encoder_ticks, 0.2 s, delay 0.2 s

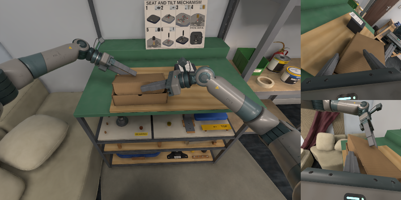R joints 47 36 -46 110 -91 51 -20, 600 -4 130, 19 91 -37, 96 -26 -13, 0. L joints 82 32 -89 65 -42 60 -26, 742 66 107, 1 -82 -58, -67 -43 61, 94. Torso joints 618. Base. Camera 124 -15 548, 69 -3 -72, -5 -100 -1
2580,2454,1528,3301,1014,2630,1821,0,2986,2414,1032,2786,1575,2728,1748,94,618,0,0,2048

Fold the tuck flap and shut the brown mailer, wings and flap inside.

2561,2457,1522,3305,1000,2619,1816,0,2975,2413,1044,2793,1565,2729,1695,94,618,0,0,2048
